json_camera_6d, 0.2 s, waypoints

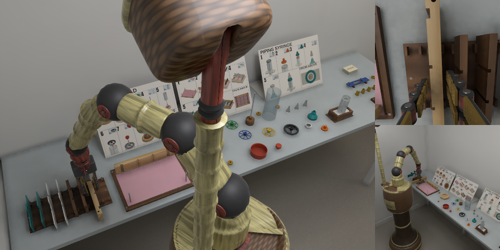R -422 275 1526, 0 72 70, -90 30 -31, 32. Base. Camera 1317, 0 -72 -69
{"arm": {"position": [-0.422, 0.275, 1.526], "rotation": [0.426, 0.630, -0.649, -0.905, 0.297, -0.306], "gripper": 0.032}, "base": [0.000, 0.000, 0.000]}

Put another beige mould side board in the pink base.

{"arm": {"position": [-0.423, 0.275, 1.527], "rotation": [0.426, 0.630, -0.649, -0.905, 0.297, -0.306], "gripper": 0.032}, "base": [0.000, 0.000, 0.000]}
